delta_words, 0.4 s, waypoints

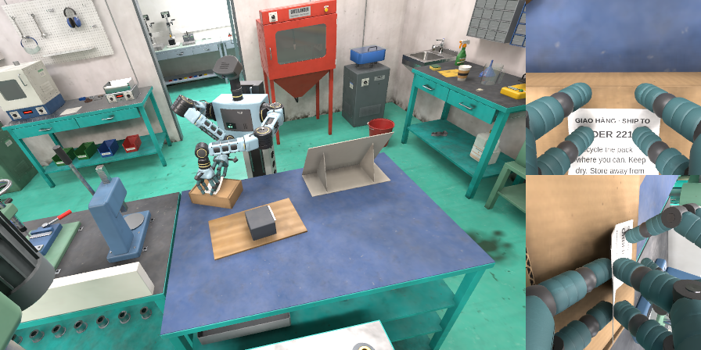R -356 834 1173, -29 50 -82, -16 -87 -47, 0, tips 18 -7 130, 19 7 131, -19 7 131, -19 -7 131. L -387 847 1082, -6 98 -16, -94 -1 33, 29, tips 18 23 131, 19 -23 131, -19 -23 130, -19 23 131. Base. Camera 936, -8 58 81, 99 13 0

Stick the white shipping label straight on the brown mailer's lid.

R right 2 down 1 away 6 tipaway 0 open 20t500486500i500510500m500510500r500485499 L right 1 down 10 tipaway 0t500500500i500500500m500500502r500499501 B500500500
